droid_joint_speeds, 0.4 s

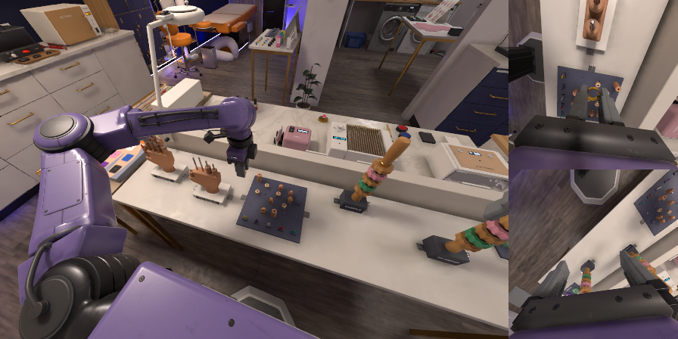R joints 168 69 57 117 66 155 -167, 320 -299 395, 0 0 -100, 50 87 0, 94. L joints 109 53 78 112 -44 -107 5, 463 189 171, 1 -1 -100, 100 5 1, 23. Torso joints 686. Base. Camera 123 26 618, 61 22 -76, 34 -94 0

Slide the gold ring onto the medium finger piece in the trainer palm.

[0.00, 0.00, 0.00, 0.00, 0.00, 0.00, 0.00, 0.00, 0.19, 0.55, 0.05, 0.06, 0.29, -0.47, -0.18, 0.84, 0.001, 0.000, 0.000, 0.000]
